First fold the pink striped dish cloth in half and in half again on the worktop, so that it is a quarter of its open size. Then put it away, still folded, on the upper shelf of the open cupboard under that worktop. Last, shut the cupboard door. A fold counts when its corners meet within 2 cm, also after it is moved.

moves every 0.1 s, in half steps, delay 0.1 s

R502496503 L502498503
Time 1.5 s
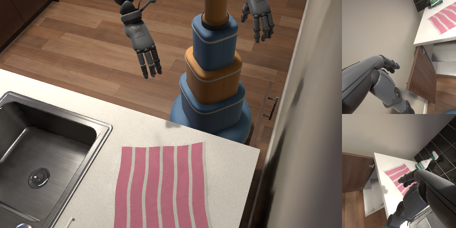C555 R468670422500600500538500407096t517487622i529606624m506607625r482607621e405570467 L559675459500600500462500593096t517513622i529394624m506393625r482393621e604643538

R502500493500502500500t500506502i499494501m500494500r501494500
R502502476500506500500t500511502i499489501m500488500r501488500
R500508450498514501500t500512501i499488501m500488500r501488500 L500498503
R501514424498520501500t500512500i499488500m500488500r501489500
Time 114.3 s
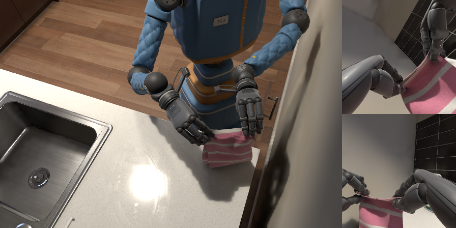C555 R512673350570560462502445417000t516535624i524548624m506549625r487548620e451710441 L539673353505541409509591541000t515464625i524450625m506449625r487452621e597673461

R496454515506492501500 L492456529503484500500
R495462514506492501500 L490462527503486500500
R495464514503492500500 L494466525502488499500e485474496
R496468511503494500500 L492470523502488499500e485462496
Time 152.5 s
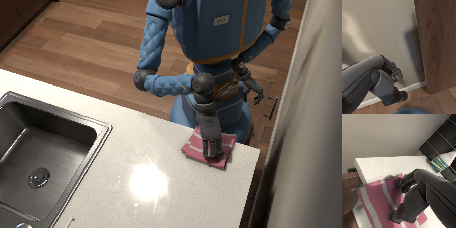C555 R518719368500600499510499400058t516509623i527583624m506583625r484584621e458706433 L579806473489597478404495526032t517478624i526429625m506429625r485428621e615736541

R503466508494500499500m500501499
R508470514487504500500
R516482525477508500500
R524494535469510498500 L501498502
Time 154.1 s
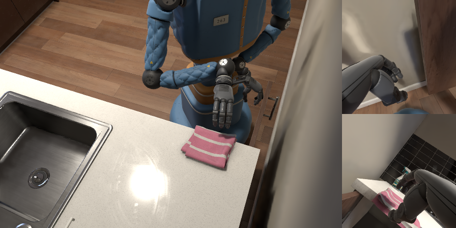C555 R529718387485562423487421440057t517510623i527583624m506584624r484584621e463722449 L579805473489597478404495526032t517478624i526429625m506429625r485428621e615735541

R489522516466514511500e508524534
R489524516467512512500e511522532
R488524514467514512500e512522533
R488524514466514511500e518520534
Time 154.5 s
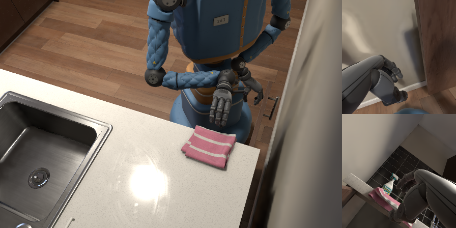C555 R527723390472539412489408463057t517510623i527583624m506584624r484584621e465727456 L579805473489597478404495526032t517478624i526429625m506429625r485428621e615736541

R488524514467514510500e522522536
R488520511472512509500e524520535
R492514509479510508500e520516530
R495508506486506505500e514510519
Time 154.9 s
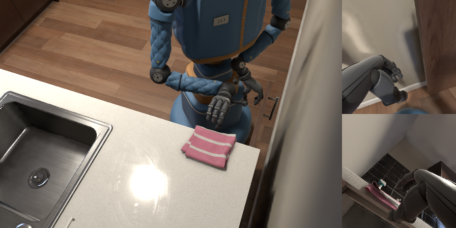C555 R524727392463519409493402482057t517510623i527583624m506584624r484584621e469730462 L579805473489597478404495526032t517478624i526429625m506429625r485428621e615736541

Re506504508
hold
hold
hold
hold
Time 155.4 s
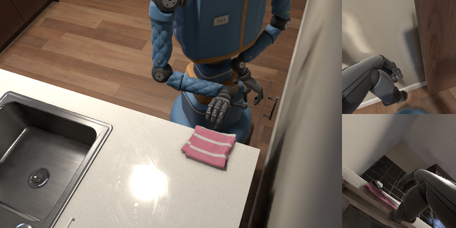C555 R524728392461515409494401486057t517510623i527583624m506584624r484584621e471732465 L579805473489597478404495526032t517478624i526429625m506429625r485428621e615736541

hold
R497498500
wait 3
R499498498
R497498492
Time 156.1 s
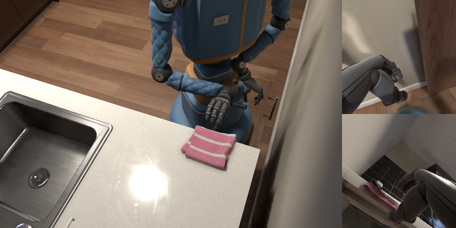C555 R523728392461515409494401486057t517510623i527583624m506584624r484584621e470732464 L579805473489597478404495526032t517478624i526429625m506429625r485428621e615736541

R493496488
R490496483
R489498478
R489498476
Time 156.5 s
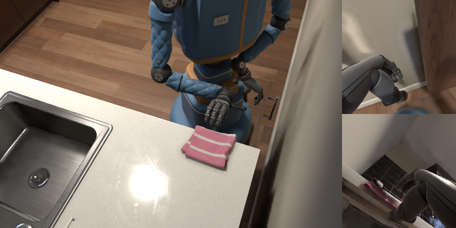C555 R522728389461515409494401486057t517510623i527583624m506584624r484584621e470731463 L579805473489597478404495526032t517478624i526429625m506429625r485428621e615736541

R490496477
R490498480
R492498486
R496496491
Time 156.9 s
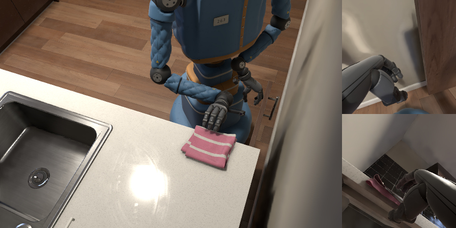C555 R520728384461515409494401486057t517510623i527583624m506584624r484584621e469730461 L579805473489597478404495526032t517478624i526429625m506429625r485428621e615736541

R498496497
hold
hold
hold
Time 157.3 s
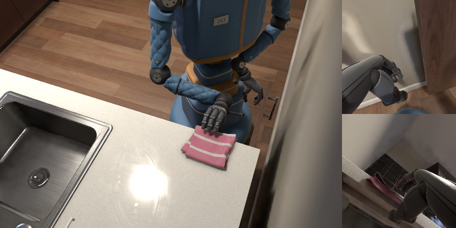C555 R519728382461515409494401486057t517510623i527583624m506584624r484584621e469730461 L579805473489597478404495526032t517478624i526429625m506429625r485428621e615736541

R500494503t500505500i499495500m500495500r500495500
R500492503
R501486502t500505500i499495500m500495500r500495500
R502482503t500504500i500495500m500495500r500495500
R501480504t500504500i500495500m500495500r500494500
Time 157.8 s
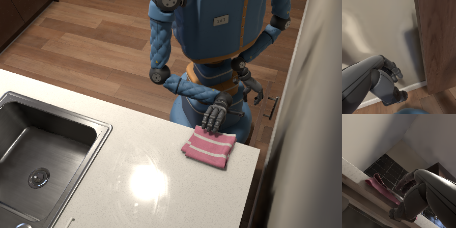C555 R519726382461515409494401486047t517515624i526578624m506579624r485579621e468730460 L579805473489597478404495526032t517478624i526429625m506429625r485428621e615736541

R501480504t500504500i500496500m500495500r501494500
R500478503t500504500i500496500m500495500r501494499
R500478503t500504500i500496500m500495500r501494499
R501482504t500504500i500496500m500495500r500494500
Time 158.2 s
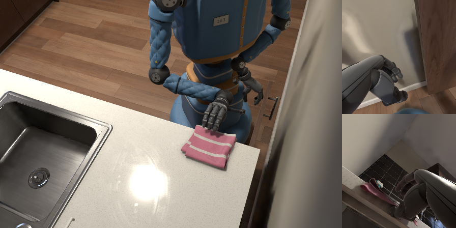C555 R520722383461515409494401486036t517520624i526572624m506572624r485571621e468729460 L579805473489597478404495526032t517478624i526429625m506429625r485428621e615736541

R501486504t500504500i500496500m500495500
Rt500504500i500496500m500495500r500496500
R500498503t500504500i500496500m500495500r500495500
R501502504t500505500i500496500m500495500r500495500
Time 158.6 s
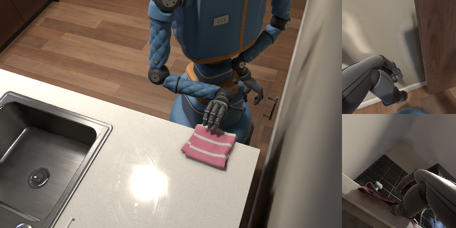C555 R520720383461515409494401486026t517524624i525567624m506566624r486565621e467729460 L579805473489597478404495526032t517478624i526429625m506429625r485428621e615736541

R501502504t500505500i500496500m500495500r500495500
R501502504t500505500i500496500m500495500r500495500
R501504504t500505500i500496500m500495500r500495500
R501504504t500505500i500496500m500495500r500495500
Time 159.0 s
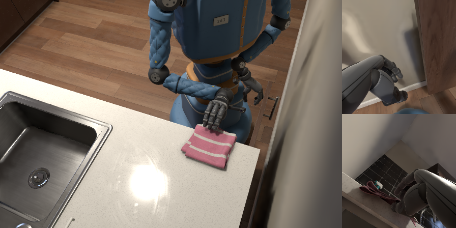C555 R520721383461515409494401486015t517530624i525563624m506560625r486559621e468729460 L579805473489597478404495526032t517478624i526429625m506429625r485428621e615736541

R500502503t500505500i500496500m500495500r500495500
R500502503t500505500i500496500m500495500r500495500
R500502503t500505500i500496500m500495500r500494500
R501502504t500505500i500496500m500495500r501494500
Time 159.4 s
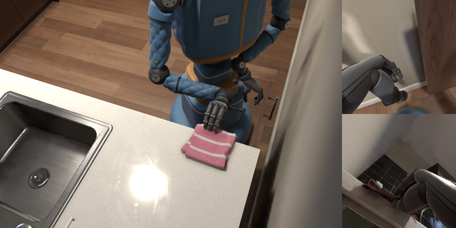C555 R520723384461515409494401486005t517535624i525558624m506554625r487553621e468730461 L579805473489597478404495526032t517478624i526429625m506429625r485428621e615736541

Rt500506500i500495500m500494500
Rt500507499i500495500
Rt500503499i499494500
Ri499493499m500497498
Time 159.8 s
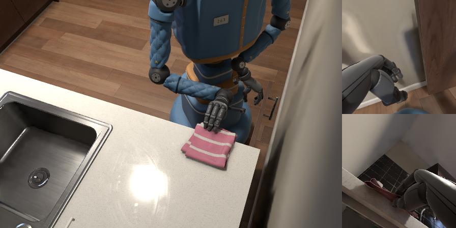C555 R520723384461515409494401486000t517536625i524555626m506551627r487548621e468730461 L579805473489597478404495526032t517478624i526429625m506429625r485428621e615736541

Rt501508498i500496499m500495498
Rt501514497i500496498m500495498
Rt502518495i500495497m500494497
R500496500t502519494i499493497
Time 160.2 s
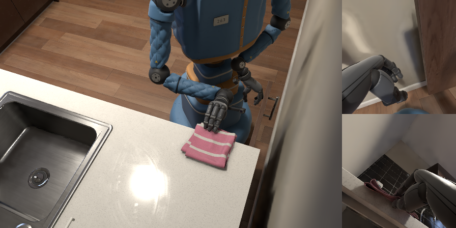C555 R520723384461515409494401486000t516535625i524551625m506550626r487547621e468730461 L579805473489597478404495526032t517478624i526429625m506429625r485428621e615736541

R500488503502500499500t502519494
R500476503503500498500
R499460506506500498500
R500448507508500497500
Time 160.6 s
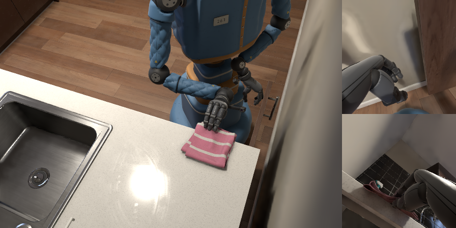C555 R520721384461516409493401485000t516535625i524551625m506550626r487547621e468730461 L579805473489597478404495526032t517478624i526429625m506429625r485428621e615736541

R502440509508500497500
R502434513508498497500e497494490
R502434523509498496500e498496491
R504436532512496496500e505500496
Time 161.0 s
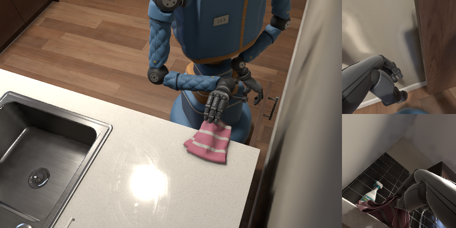C555 R521709386462523410491403479000t516535625i524551625m506550626r487547621e466729460 L579805473489597478404495526032t517478624i526429625m506429625r485428621e615735541

R504444539514496495500m500494497e508504504
R504456545512494493500
R502478549511492494500
R500502547510490497500
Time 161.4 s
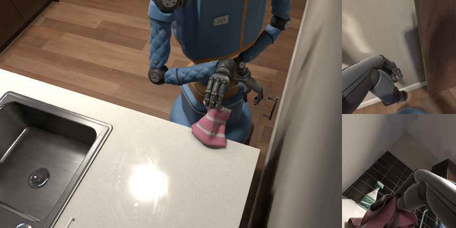C555 R522697395467535412488406468000t516535625i524551625m506550626r487547621e467730462 L579805473489597478404495526032t517478624i526429625m506429625r485428621e615736541

R499526538510492497500
R497542530508494497500
R496552518506498498500
R497552510504500499500e484502515
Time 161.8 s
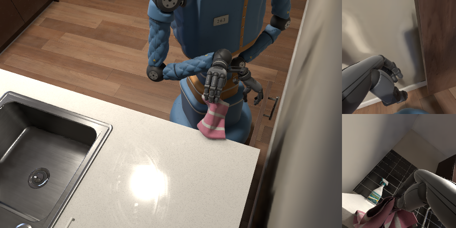C555 R522703402473541413488409461000t516535625i524551625m506550626r487547621e464731467 L579805473489597478404495526032t517478624i526429625m506429625r485428621e615736541

R498540504
R498524504502500499500
R498510504
hold
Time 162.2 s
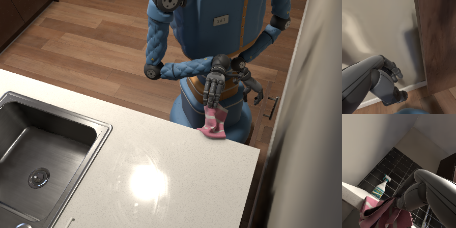C555 R521713403473543414487410459000t516535625i524551625m506550626r487547621e462732470 L579805473489597478404495526032t517478624i526429625m506429625r485428621e615736541

hold
hold
hold
hold
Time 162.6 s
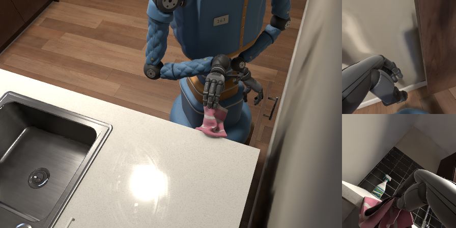C555 R521713403473543414487410459000t516535625i524551625m506550626r487547621e462732470 L579805473489597478404495526032t517478624i526429625m506429625r485428621e615736541

hold
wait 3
R503494508502498499500
R505490516504498499500
R509484528506498498500
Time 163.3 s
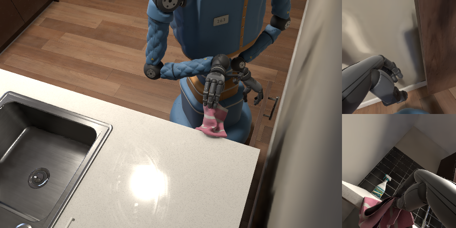C555 R521713403474544414487410458000t516535625i524551625m506550626r487547621e462732470 L579805473489597478404495526032t517478624i526429625m506429625r485428621e615736541

R512480536508496497500
R510488537510496497500
R507502532513498498500
R502522523515500496500
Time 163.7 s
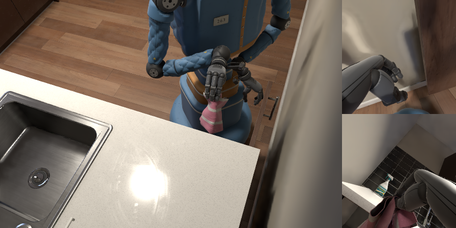C555 R524710410477550416487413452000t516535625i524551625m506550626r487547621e464733473 L579805473489597478404495526032t517478624i526429625m506429625r485428621e615736541

R498538514515500496500e495502514
R495548504512502496500
R493554498510502497500
R492556496508504497500
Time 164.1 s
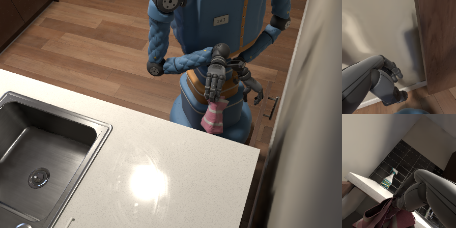C555 R524718413478559422484419443000t516535625i524551625m506550626r487547621e464734477 L579805473489597478404495526032t517478624i526429625m506429625r485428621e615736541

R492552496506504498500
R495540496506502498500
R497526500
R498512501
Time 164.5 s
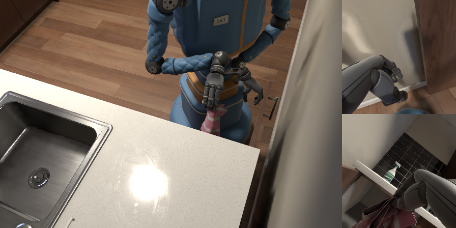C555 R522730412477564426481423439000t516535625i524551625m506550626r487547621e462734480 L579805473489597478404495526032t517478624i526429625m506429625r485428621e615736541

hold
hold
hold
hold
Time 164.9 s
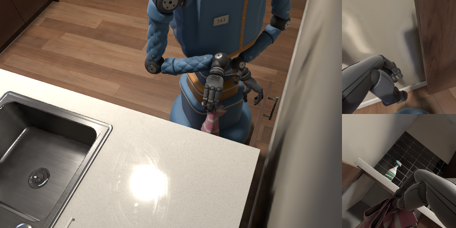C555 R522732412477564426481423439000t516535625i524551625m506550626r487547621e462734480 L579805473489597478404495526032t517478624i526429625m506429625r485428621e615736541

hold
hold
hold
hold
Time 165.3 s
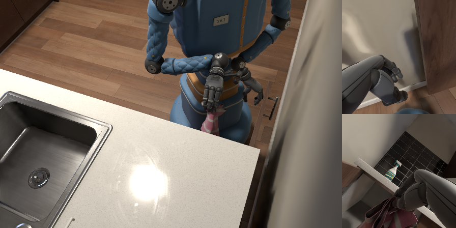C555 R522732412477564426481423439000t516535625i524551625m506550626r487547621e462734480 L579805473489597478404495526032t517478624i526429625m506429625r485428621e615736541

hold
hold
hold
hold
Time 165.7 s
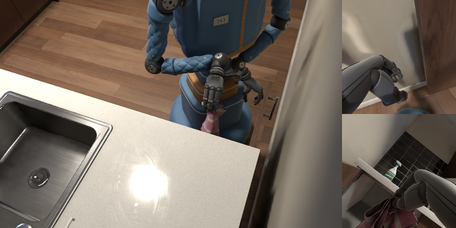C555 R522732412477564426481423439000t516535625i524551625m506550626r487547621e462734480 L579805473489597478404495526032t517478624i526429625m506429625r485428621e615736541

hold
hold
hold
hold
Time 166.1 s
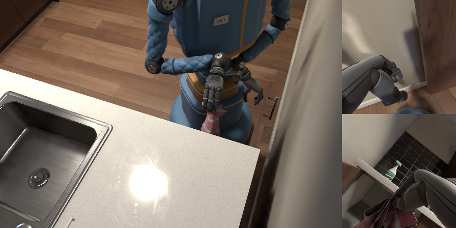C555 R522732412477564426481423439000t516535625i524551625m506550626r487547621e462734480 L579805473489597478404495526032t517478624i526429625m506429625r485428621e615736541

hold
hold
hold
hold
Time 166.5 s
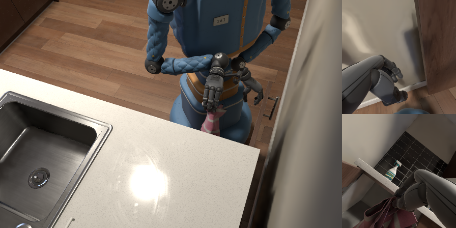C555 R522732412477564426481423439000t516535625i524551625m506550626r487547621e462734480 L579805473489597478404495526032t517478624i526429625m506429625r485428621e615736541

hold
hold
hold
hold
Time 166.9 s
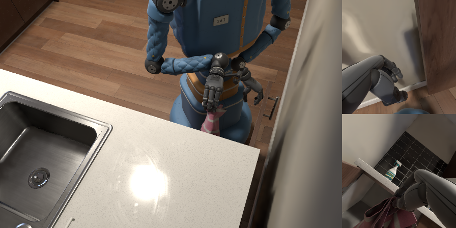C555 R522732412477564426481423439000t516535625i524551625m506550626r487547621e462734480 L579805473489597478404495526032t517478624i526429625m506429625r485428621e615736541

R500508500e510516520 L498508501e481514524
R500524500e518534547 L498524501e459530546
R500540503503500500500e522546559 L499540506e448540551
R500548503e522546556 L500548503500500500500e445540546
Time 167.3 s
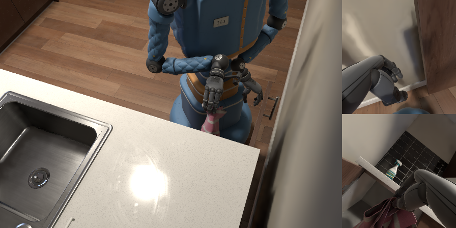C555 R522735412477564427481423439000t516535625i524551625m506550626r487547621e463738485 L579808473489597478404495526032t517478624i526429625m506429625r485428621e611739545

R501546502e518544544 L500548503e452540536
R501542502e516542535 L500542503e462538526
R498540501e514540532 L500540500e464536522
R498538501e514540529 L500538500e463534520
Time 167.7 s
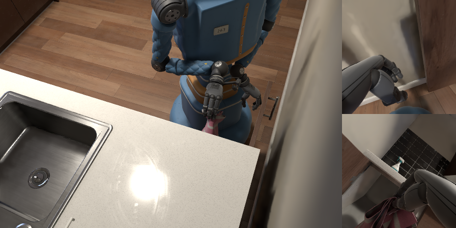C555 R522746412477565427481424438000t516535625i524551625m506550626r487547621e468750497 L579820474489597478404494526032t517478624i526429625m506429625r485428621e598749554

R500538503e516538528 L498538501e462532519
R500536503e517536530 L500536500e459530518
R500530503497500500500e518536531 L500530500e454526519
R500516503e522530529 L500518500e450518520
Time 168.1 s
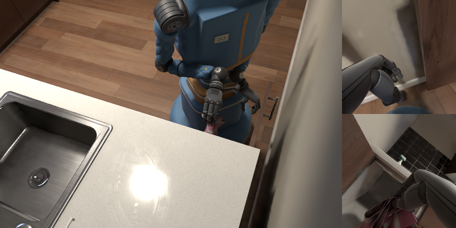C555 R522755412477565427481424438000t516535625i524551625m506550626r487547621e472758504 L579829473489597478404494526032t517478624i526429625m506429625r485428621e589756559

Re517512522 Le458502514
L500498500499500498500
hold
hold
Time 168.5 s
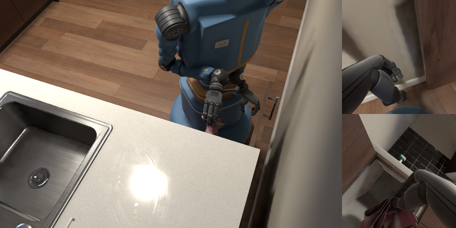C555 R522756412477564427481423439000t516535625i524551625m506550626r487547621e474759507 L579830473489597478404495526032t517478624i526429625m506429625r485428621e584756560

R500498500
hold
hold
hold
R490504490e487504480
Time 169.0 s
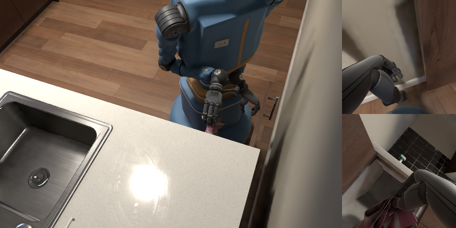C555 R522756412477564427481423439000t516535625i524551625m506550626r487547621e474759507 L579830473489597478404495526032t517478624i526429625m506429625r485428621e584756560

R479512476500502500500e471506454
R466524455500504500500e454506429
R454532439500504500500e459502436
R446536428500506500500e474500459
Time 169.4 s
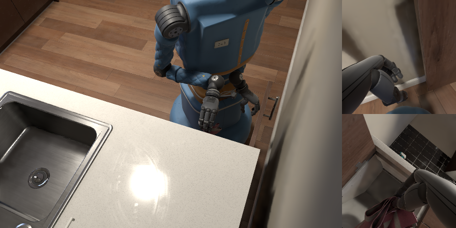C555 R515762403476564427480423439000t516535625i524551625m506550626r487547621e466760495 L579831473489597478404495526032t517478624i526429625m506429625r485428621e584756560

R445538424502506499500
R448540421502506499500
R449542418502506499500
R452540419502506499500
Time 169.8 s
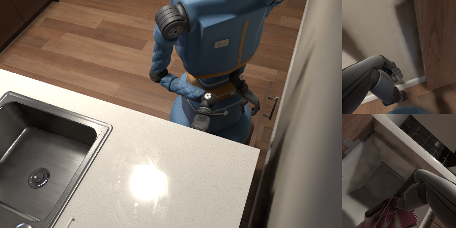C555 R503771385473565429477424440000t516535625i524551625m506550626r487547621e463760486 L579830473489597478404495526032t517478624i526429625m506429625r485428621e584756560

R454534419502506499500
R460524420503504500500
R463516420503502500500
R464508422502502499500
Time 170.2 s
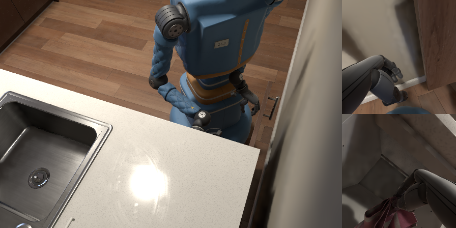C555 R494778367470566431474425439000t516535625i524551625m506550626r487547621e463759475 L579830473489597478404495526032t517478624i526429625m506429625r485428621e584756560

R465504424e498488441
R471506432
R476512445502500499500
R487524470
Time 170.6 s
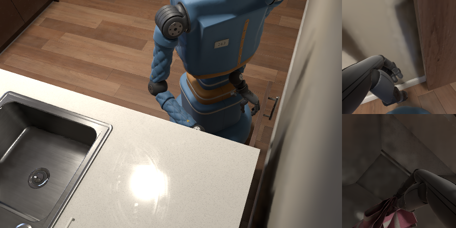C555 R488780353470567432474425439000t516535625i524551625m506550626r487547621e463757466 L579830473489597478404495526032t517478624i526429625m506429625r485428621e584756560

R497530492
R506536515
R512534526
R516532538
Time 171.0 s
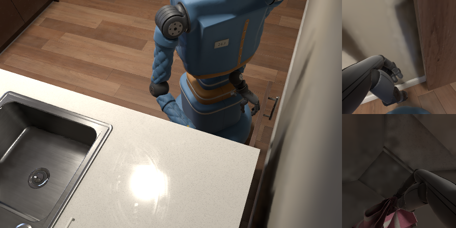C555 R488788353471567432473426439000t516535625i524551625m506550626r487547621e465758465 L579830473489597478404495526032t517478624i526429625m506429625r485428621e584756560

R518530544
R520528547
R519528546
R519528546498500501500
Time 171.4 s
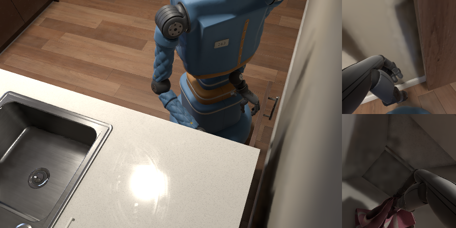C555 R491794361471567432473426439000t516535625i524551625m506550626r487547621e466759469 L579830473489597478404495526032t517478624i526429625m506429625r485428621e584756560

R520528547497500502500
R519528546494500502500
R519532546494500502500
R518532544492500503500
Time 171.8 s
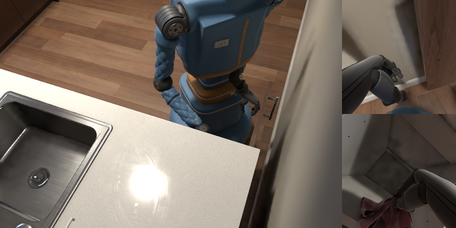C555 R496802372470564430474423441000t516535625i524551625m506550626r487547621e469761476 L579830473489597478404495526032t517478624i526429625m506429625r485428621e584756560

R520532543492500503500
R516532538491500504500e512502496
R512532533491500504500e514502489
R510532527491500504500
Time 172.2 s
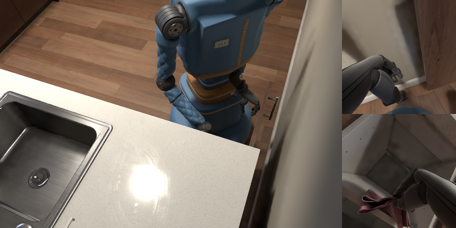C555 R499809379468559426477419446000t516535625i524551625m506550626r487547621e472761477 L579831473489597478404495526032t517478624i526429625m506429625r485428621e584756560

R511530524491500504500
R508522517492500503500
R504514509
hold
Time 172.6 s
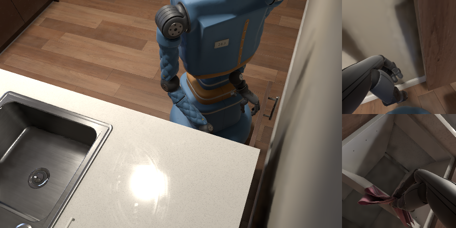C555 R501815383467553422479415451000t516535625i524551625m506550626r487547621e478762475 L579830473489597478404495526032t517478624i526429625m506429625r485428621e584756560

R500498503500500500500
hold
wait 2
R498498497
R496498491
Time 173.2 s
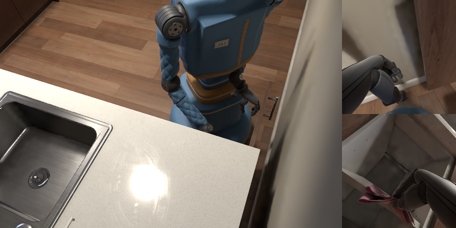C555 R501815384467553422479415451000t516535625i524551625m506550626r487547621e478762475 L579831473489597478404495526032t517478624i526429625m506429625r485428621e584756560

R491496482
R488496474502500499500
R487496470503500498500
R487496470
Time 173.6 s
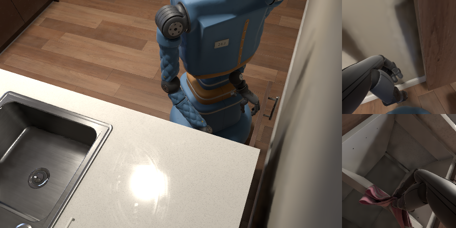C555 R499815380467554423479416451000t516535625i524551625m506550626r487547621e478761472 L579831473489597478404495526032t517478624i526429625m506429625r485428621e584756560

R487494470503500500500
R487494470504500499500
R486496471503500498500
R486496471503500498500
